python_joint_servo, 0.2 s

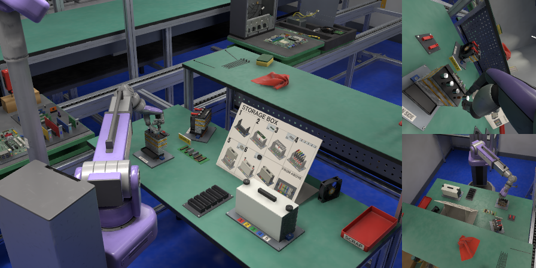R joints -36 88 134 -43 -82 47, 635 268 151, -11 -39 -91, 96 -27 -1, 0, tips 14 37 122, 16 61 122, 6 34 79, -9 26 74, -17 31 63. Torso joints 662. Base. Camera -711 -797 1165, 73 45 -52, 53 -85 0
arm.servo_j([-0.629, 1.539, 0.134, -0.742, -1.428, 0.824])
arm.gripper.move(0.000)
arm.move_thumb(0.014, 0.037, 0.122)
arm.move_index(0.016, 0.061, 0.122)
arm.move_middle(0.006, 0.034, 0.079)
arm.move_ring(-0.009, 0.026, 0.074)
arm.move_little(-0.017, 0.031, 0.063)
torso.move(0.662)
base.move(0.000, 0.000, 0.000)

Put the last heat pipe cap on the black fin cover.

arm.servo_j([-0.628, 1.534, 0.136, -0.744, -1.431, 0.833])
arm.move_thumb(0.015, 0.042, 0.121)
arm.move_index(0.016, 0.057, 0.121)
arm.move_middle(0.006, 0.033, 0.079)
arm.move_little(-0.016, 0.031, 0.063)
